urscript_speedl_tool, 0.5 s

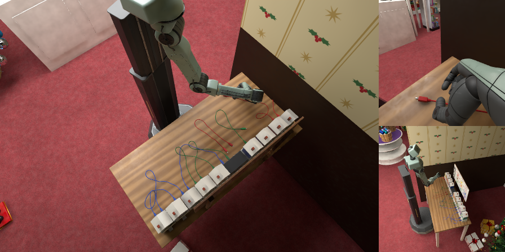R 248 1430 822, -55 84 6, 38 18 91, 10, tips 22 36 129, 23 77 131, 8 53 90, -13 49 79. Base. Camera 1485, -4 92 38, 100 4 0

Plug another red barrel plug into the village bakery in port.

speedl(in_tool([-0.009, 0.003, 0.003, -0.26, -0.09, -0.21]), a=5)
rq_move(232)
set_thumb([0.000, 0.000, 0.000])
set_index([0.000, 0.000, 0.000])
set_middle([0.000, 0.000, 0.000])
set_ring([0.000, 0.000, 0.000])
set_base([0.000, 0.000, 0.000])
